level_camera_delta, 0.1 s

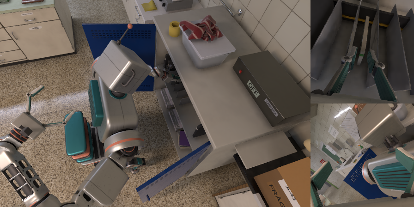R -387 669 420, 56 -4 83, 71 53 -46, 144. L 241 1254 1008, 77 59 24, 29 0 -96, 27. Camera 1792, 2 86 52, 100 -3 0

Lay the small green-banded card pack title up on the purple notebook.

R500500500 L524518507500500500500
